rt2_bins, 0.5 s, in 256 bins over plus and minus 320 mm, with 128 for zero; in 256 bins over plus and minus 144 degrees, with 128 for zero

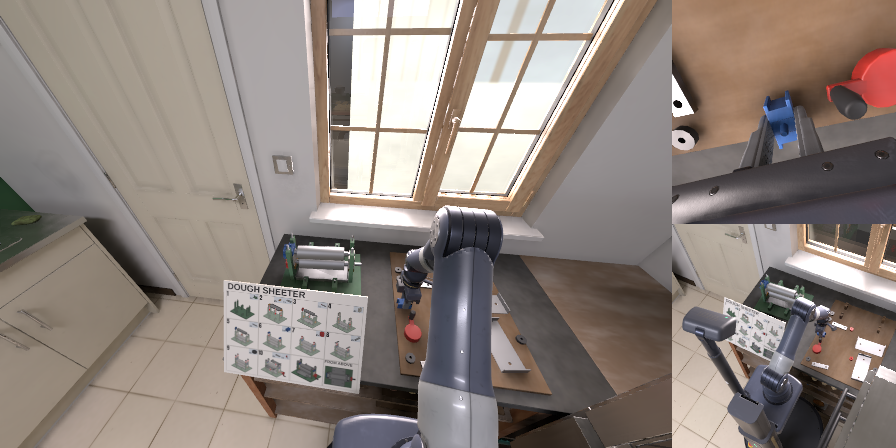R 540 -47 43, -1 0 -100, -100 -5 1, 25. Base. Camera 28 162 798, 78 8 -61, 10 -99 0

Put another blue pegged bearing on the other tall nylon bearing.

0 149 144 158 128 128 146 226 128 128 128
